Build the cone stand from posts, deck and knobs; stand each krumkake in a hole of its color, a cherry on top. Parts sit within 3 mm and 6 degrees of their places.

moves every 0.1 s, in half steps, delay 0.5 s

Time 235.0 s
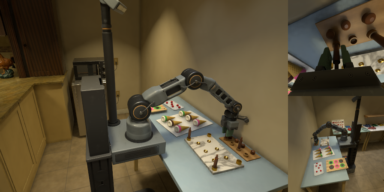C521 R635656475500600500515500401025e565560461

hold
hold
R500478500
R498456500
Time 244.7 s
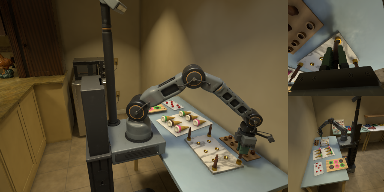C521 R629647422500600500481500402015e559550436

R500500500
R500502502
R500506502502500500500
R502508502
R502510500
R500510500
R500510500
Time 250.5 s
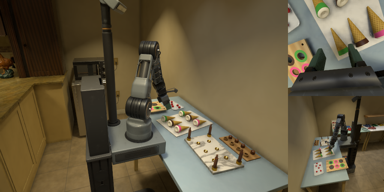C521 R546639539540591507520499402062e509528484

R442522584503492492500
R445526581503492492500
R448530575503492492500
R461530557503492494500
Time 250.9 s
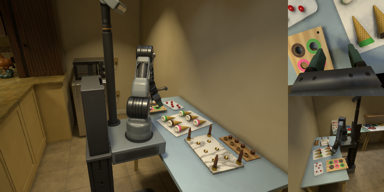C521 R533642558545589512526499404062e503535496

R476528537
R489516517
hold
R500500498
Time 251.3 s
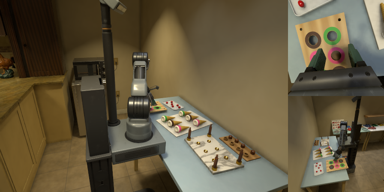C521 R520648577549585516532499405062e496546508

hold
hold
hold
R505516497
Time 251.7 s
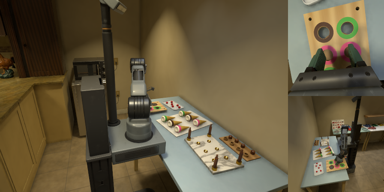C521 R514653586551584518535499406062e492554514

R507534495500500500485
R507536495
R502526498
R500514500
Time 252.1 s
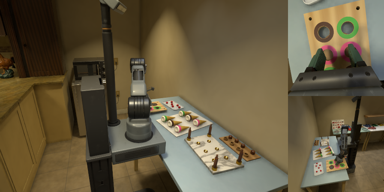C521 R514654586551584519535500406062e492554514

R500504500
hold
R500498498500498500460
R500500500500498500460
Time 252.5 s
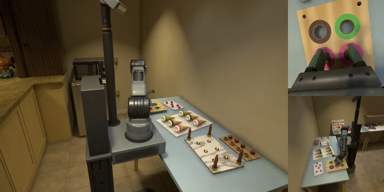C521 R515660585551584519535500406062e493557515

R500500500500500500462
hold
hold
hold
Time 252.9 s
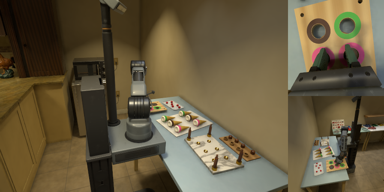C521 R515661585551584519535500406043e493558516

R502476498
R505452491500504500500
R521440469500512500500
R537440443500518500500
R548448424500524500500
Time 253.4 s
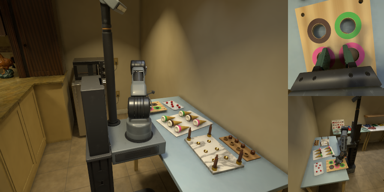C521 R515661585551584519536500407036e493558516

R552458415500528498500
R556466412500530498500
R558470410500530500500
R559474406500530500500
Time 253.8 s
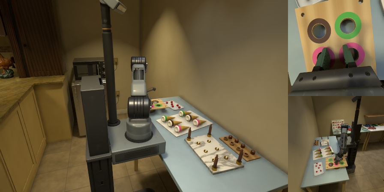C521 R518651580552584516530500405036e494552512

R557478406500532500500
R557480408500532500500
R559482408498532500500
R559482406498530500500
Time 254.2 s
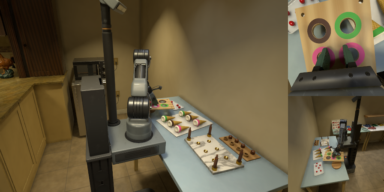C521 R530642562555584505510500400036e499540502

R557484406500530498500
R557486406500532498500
R557486406500532500500
R559488406500532500500
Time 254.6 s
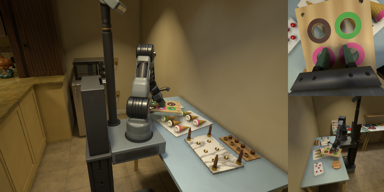C521 R543638541554584493486500401036e504532492

R557488406498532500500
R557490406498530500500
R557490406500530498500
R557492406500532498500
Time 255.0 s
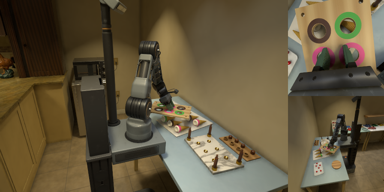C521 R555634521551584480463500407036e509527482

R557492406500532500500
R557494406498530500500
R557494406498530500500
R559496408500532500500
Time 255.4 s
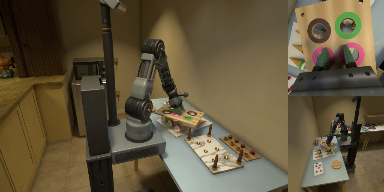C521 R568632500545584469443500418036e514524474

R559498408500532498500
R557502406498530498500
R555504407498530500500
R554508411500530500500
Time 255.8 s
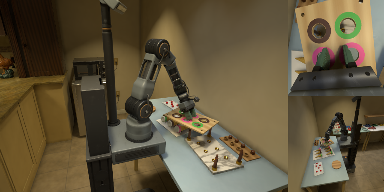C521 R580631479536584459425500434036e519523467

R549512419500526500500
R537518441500520500500
R524520463500512498500
R513514484
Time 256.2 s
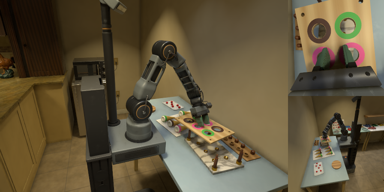C521 R593632459526584452411500454036e527525462

R503504494500502500500
R500498500
hold
hold
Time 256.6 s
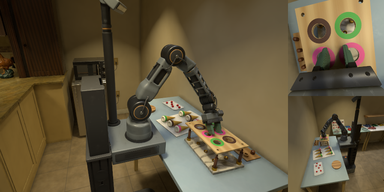C521 R602635444516584448404500470036e537530457

hold
R498500502
R495502503
R495504503
R497508504
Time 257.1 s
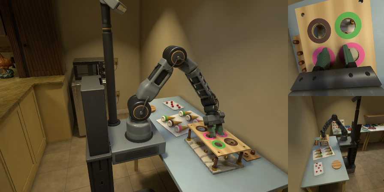C521 R603636443516584448404501472036e539531456

R498510502
R500510500
R500508500
R500508500
R500510500
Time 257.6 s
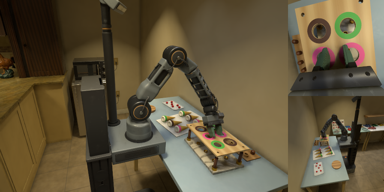C521 R602637443516584448404501472036e540531457

R500510500
R500510500
R500508500
R500508500
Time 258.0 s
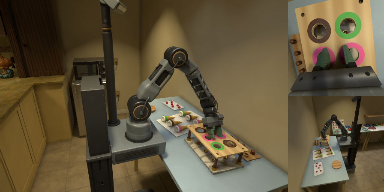C521 R602640443516584448404501472036e541532457

R500508500
R500508500
R500504502
R500498500
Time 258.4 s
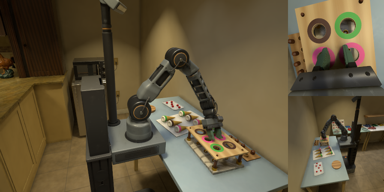C521 R602642443516584448404501472036e543533457

R500498500
hold
hold
hold
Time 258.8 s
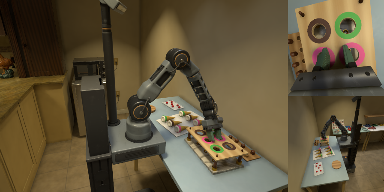C521 R602643443515584448404500472036e544534458

hold
R500500500500500498515
hold
hold
hold
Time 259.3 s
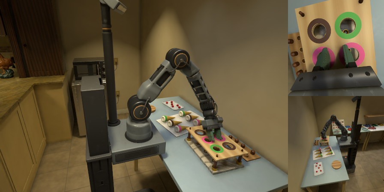C521 R602643443516584448404500472036e544534458

hold
hold
hold
hold
R500480500
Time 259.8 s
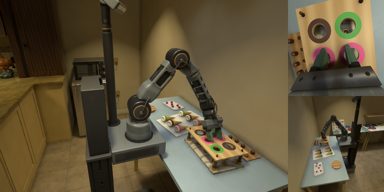C521 R602643443516584448404501472050e543534458

R506462499500496500486
R531460499500488502500
R559468497500480502500
R582480496502472500500
R592490496502466500500
R596498495502464502500
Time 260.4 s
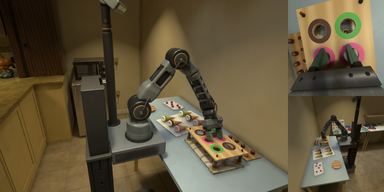C521 R602642443516584448404501472051e542533457

R598506495502464502500
R598514497500464500500
R596520497500466500500
R596530497502466502500
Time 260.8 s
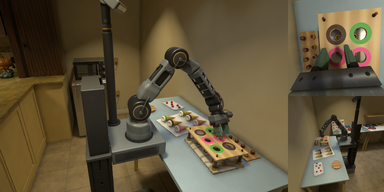C521 R614635443523584451409501458038e543533456

R594540496502466502500
R581552498502470500500
R565558498502476500500
R541554498500484500500
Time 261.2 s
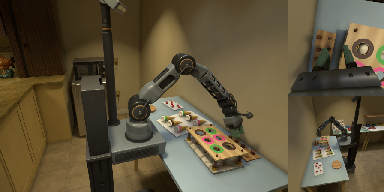C521 R635636442534585460424500435037e552541454

R518544499500492500500
R504526501
hold
hold
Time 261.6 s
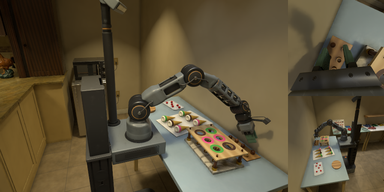C521 R655644441541586470442500419037e563555451

hold
R502524500
R504546503500500498493
R504548503
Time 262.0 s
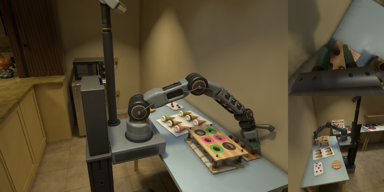C521 R661654441542587474448500415037e568564451

R502532500
R498516500
R498506500
R500500500
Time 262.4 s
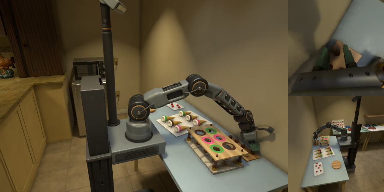C521 R661657441543587474448500415037e569566451

R500500500500500500469
hold
hold
hold
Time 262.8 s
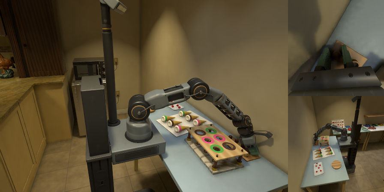C521 R661663441543586474448500415030e571571451

hold
hold
R500474500
R496446497
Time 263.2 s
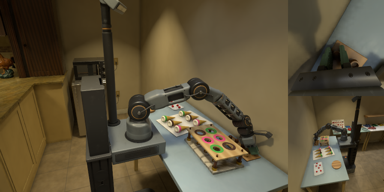C521 R661663441543586474448500415021e571571451

R482422487500502500500
R467412477500506502500
R451414466500508502500
R438424458500510500500
R426438452500512500500
R421452447500514502500
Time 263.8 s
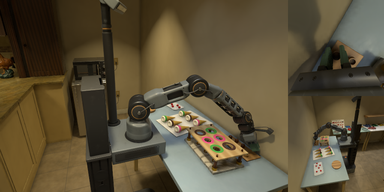C521 R660655441543586474448500415021e569566451

R419474445500514502500
R423496448500512500500
R445516463500508500500
R471528481500506502500
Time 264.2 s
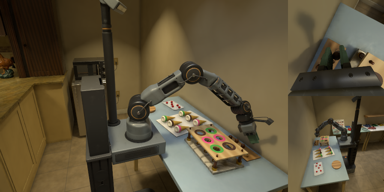C521 R649637433542586471443501418021e559549448

R489522492
R498508498500500500500
hold
hold
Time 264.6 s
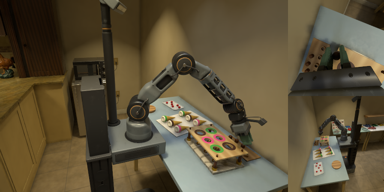C521 R632633422539586468436501424021e548537443

hold
R500502500
R500504500
R502508500
